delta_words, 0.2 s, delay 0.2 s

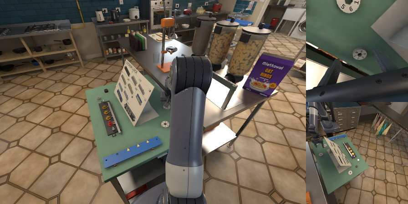R 101 593 635, 0 95 30, -100 -1 3, 75. Base. Camera 693, 0 67 74, 100 0 0

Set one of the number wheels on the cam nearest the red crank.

R right 6 down 10 away 49 tipaway 1 ccw 2 tipright 1 B500500500
